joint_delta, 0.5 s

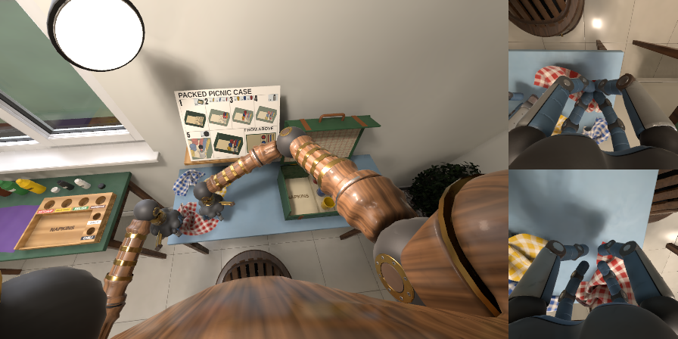R joints -2 67 -119 89 64 -63 -23, 439 168 68, 0 0 -100, -58 81 0, 31, tips 0 -25 179, 26 0 179, 0 26 179, -26 0 179. L joints -53 -36 47 125 26 -98 -31, 364 361 112, 0 0 -100, -69 72 0, 5, tips 0 13 175, 9 3 173, -1 -11 174, -11 -1 174. Torso joints 556. Base. Camera 104 -6 1007, 53 -7 -84, -13 -99 0

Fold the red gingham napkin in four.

R492484507493489493547498t500501500i499500500m500499500r502500500 L500500500500500500500495t500478484i470497476m501532475r532501474 B500500500
